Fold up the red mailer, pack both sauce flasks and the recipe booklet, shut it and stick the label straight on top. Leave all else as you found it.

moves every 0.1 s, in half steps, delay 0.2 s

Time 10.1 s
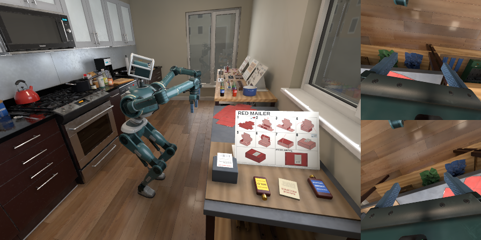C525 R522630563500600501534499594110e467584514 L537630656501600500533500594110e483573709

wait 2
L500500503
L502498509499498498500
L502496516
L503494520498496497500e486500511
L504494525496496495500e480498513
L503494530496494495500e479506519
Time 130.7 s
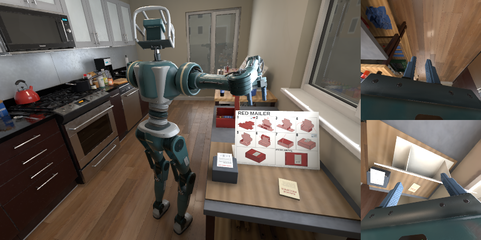C525 R604590471513597482591495540095e559547420 L480607631520591536412500548024e396549625

R515554395501532494500 L500500500
R511556413499526498500
R509558423498524501500
R508560428498522501500
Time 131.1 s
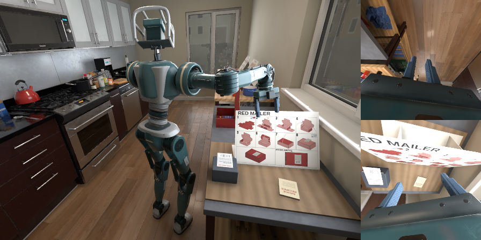C525 R607599448512597480598491517095e543544413 L480607631520591536412501548024e396549625

R508564431500522503500
R506568432500522503500e499514498
R507568434500520503500e504520499
R506570432500520503500
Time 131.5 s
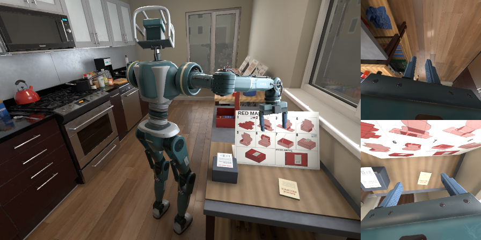C525 R609612433507597478600493500095e540544411 L480607631520591535412500548024e396549625

R505570431500522503500
R505570431498522504500
R507568434498522504500
R506570432500522503500
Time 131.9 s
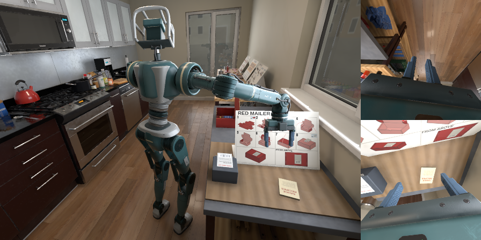C525 R610627418501597477599495484095e541547412 L480607631520591536412501548024e396549625

R508570431500522503500
R506568432500522503500e535540516 Le500502500
R506568432500522503500e533552517
R506566435500520503500e537556522
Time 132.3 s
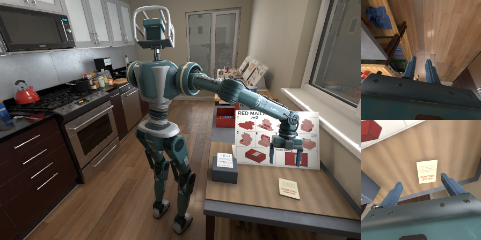C525 R611643403494597477595498468095e548552414 L480607631520591535412501548024e396549625

R505544454498514501500
R503516480
hold
hold
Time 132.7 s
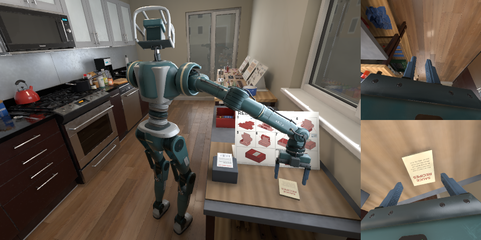C525 R612654392490597478590500457095e555562418 L480607631520591536412500548024e396550625

R500518497
R500538497
R502540499500498500500
R502532499e505528509
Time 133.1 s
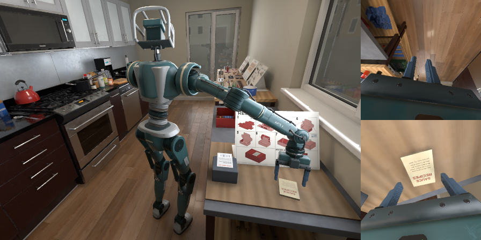C525 R612657392490597478590500457095e555563419 L480607631520591536412500548024e396550625

R499528498e496540505
R499528498e489546506
R500518500e495532504
Re498512501
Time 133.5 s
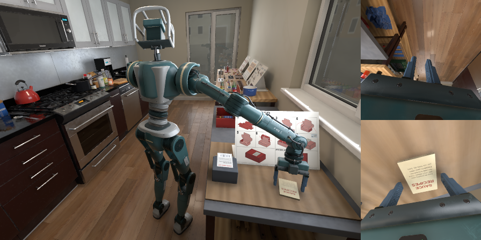C525 R612664392490597478591500458095e556570421 L480607631520591536412500548024e396550625

hold
hold
R500506500
R500508500e497514502
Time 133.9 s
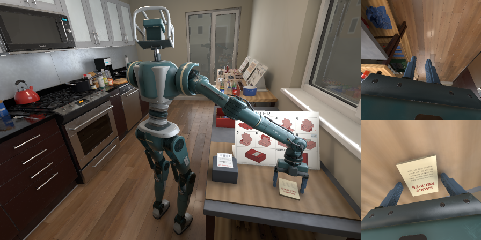C525 R612666392490597478591500458095e556574421 L480607631520591536412500548024e396550625

R499510498
R499510498500502500503
hold
hold
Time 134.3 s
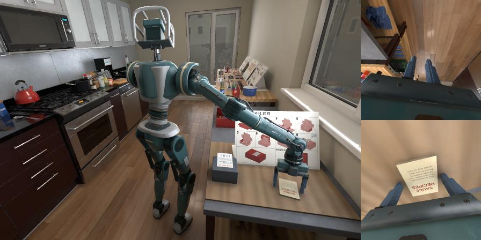C525 R612666392489597478591501458095e555575422 L480607631520591535412501548024e396550625

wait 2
R497506500
R497504500499500498494
hold
R500502497499500498494e492506499
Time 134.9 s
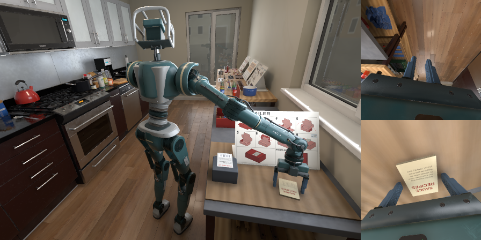C525 R612666392489597478591501458098e556576422 L480607631520591535412501548024e396550625

R502502499500500497494
R502502499500500497494
R502502499499500498494
R502502499499500498494
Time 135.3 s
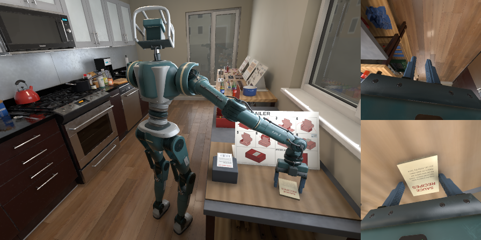C525 R612666392489597478591501458086e555576422 L480607631520591536412500548024e396550625

R502504499499500498494
R502504499499500498494
hold
R502500499500500500494
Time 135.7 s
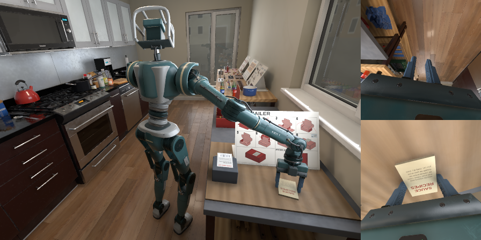C525 R612666392489597478591500458075e554576421 L480607631520591536412501548024e396550625

R503486500
R501464502e483490485
R500440507e471478479
R499426516500498497500
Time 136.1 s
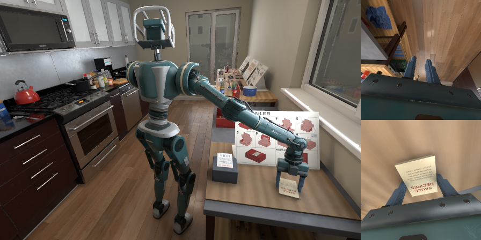C525 R612664392489597478591500458074e554575421 L480607631520591536412500548024e396550625

R499416538502492496500
R494410560504486495500e456446469
R491406573502484493500
R489406574504484492500
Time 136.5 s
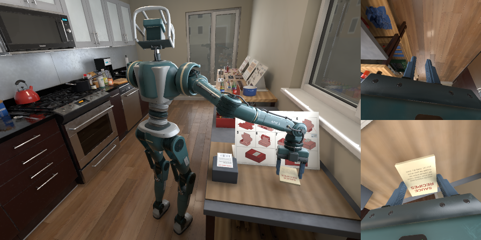C525 R612647398493597478592498462074e547569415 L480607631520591536412500548024e396550625

R489406574505482494500
R489408574505482494500
R490408576505484494500e477486493
R490408576505484494500e484490495
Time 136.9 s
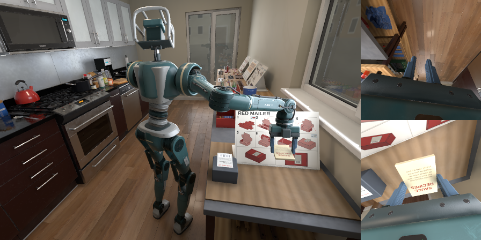C525 R610626413501598480596493474074e538560410 L480607631520591536412500548024e396550625

R487412575505484494500e490492497
R484418578505484494500
R482422585508482494500
R478428590511482494500
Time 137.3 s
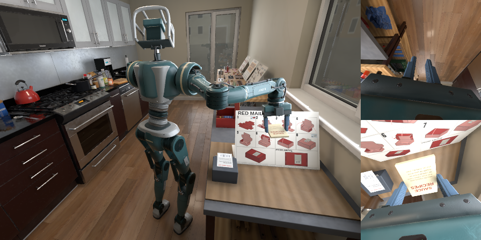C525 R607607429509598483598488485074e534557409 L480607631520591536412500548024e396549625

R472434598513482497500
R467442604514480499500
R466452610513478497500e526486505
R465464615513476497500e530472510 Le500504500
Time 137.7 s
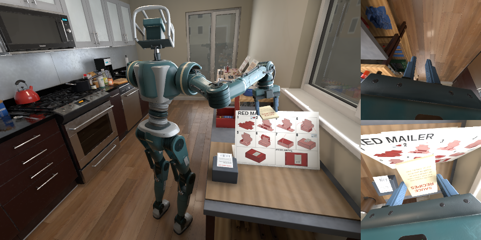C525 R602592448515599492599485497074e535555409 L480607631520591536412500548024e396549625

R468478616509474498500
R472488615504470499500
R475500615500468500500
R477508614496468498500
